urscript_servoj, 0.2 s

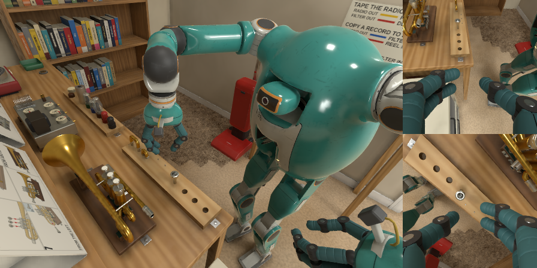R joints 94 34 -64 85 88 -101 95, 482 -37 994, -1 -6 -100, 91 -42 2, 28, tips 0 -23 145, 12 22 147, -12 22 147. L joints -13 89 22 114 -43 67 -161, 333 313 1017, 12 -76 -64, -99 -17 1, 28, tips 0 21 146, 12 -21 147, -12 -26 147. Torso joints 475. Base. Camera 616 381 1397, -39 -67 -63, -88 46 6
servoj([1.6478, 0.5962, -1.1132, 1.4893, 1.5284, -1.7675, 1.6553]) # right
rq_move(199) # right
set_thumb([0.000, -0.023, 0.145]) # right
set_index([0.012, 0.022, 0.147]) # right
set_middle([-0.012, 0.022, 0.147]) # right
servoj([-0.2350, 1.5612, 0.3784, 1.9949, -0.7523, 1.1650, -2.8036]) # left
rq_move(199) # left
set_thumb([0.000, 0.021, 0.146]) # left
set_index([0.012, -0.021, 0.147]) # left
set_middle([-0.012, -0.026, 0.147]) # left
set_torso([0.475])
set_base([0.000, 0.000, 0.0000])

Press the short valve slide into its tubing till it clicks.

servoj([1.6721, 0.6329, -1.1948, 1.5059, 1.5376, -1.7575, 1.5049]) # right
rq_move(198) # right
set_thumb([0.000, -0.023, 0.146]) # right
set_index([0.012, 0.022, 0.146]) # right
servoj([-0.2320, 1.5628, 0.3720, 1.9938, -0.7518, 1.1636, -2.8048]) # left
set_index([0.012, -0.022, 0.147]) # left
set_base([0.000, 0.000, 0.0001])
